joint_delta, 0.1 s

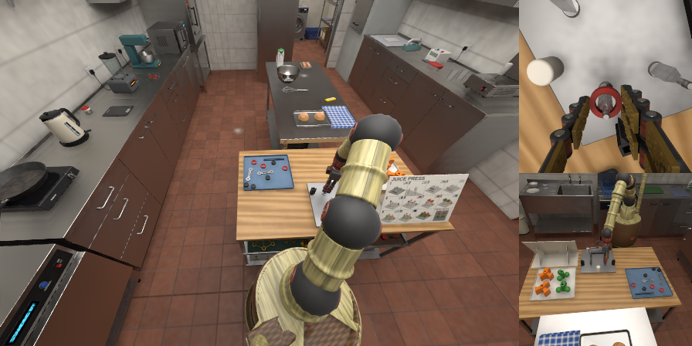R joints 51 30 30 85 0 36 -97, 413 -468 918, 0 0 -100, -72 69 0, 40. Torso joints 306. Base. Camera 45 154 1792, 57 -26 -78, -42 -91 0

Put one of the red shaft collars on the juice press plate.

R500527510488500476500491 B500500500
